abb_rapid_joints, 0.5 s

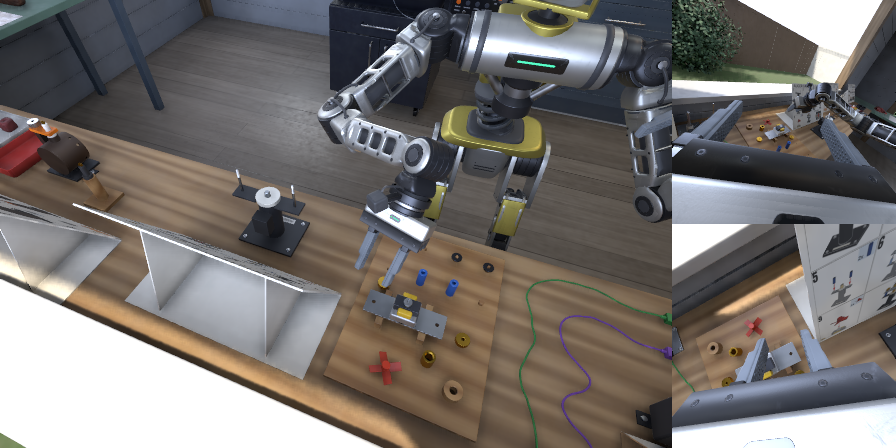R joints 67 32 -56 91 -144 96 62, 598 -214 166, 54 -21 -81, -35 -94 1, 46. L joints 26 26 19 138 -101 80 0, 404 177 364, 66 -75 -7, -74 -66 10, 110. Torso joints 399. Base. Camera 952 -175 716, -61 -19 -77, -30 95 0
T_ROB_R: MoveAbsJ [67.2,32.1,-56.2,91.2,-143.7,96.1,62.3], vmax, fine, tool0;
T_ROB_R: g_MoveTo 46.1;
T_ROB_L: MoveAbsJ [26.4,25.8,19.4,137.8,-100.6,80.0,0.3], vmax, fine, tool0;
T_ROB_L: g_MoveTo 110.0;
Set_torso [398.9];
Set_base [0.0,0.0,0.0];

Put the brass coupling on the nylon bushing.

T_ROB_R: MoveAbsJ [71.9,14.4,-70.4,68.0,-146.9,84.1,70.5], vmax, fine, tool0;
T_ROB_L: MoveAbsJ [26.5,25.9,19.4,137.7,-100.5,80.1,0.3], vmax, fine, tool0;
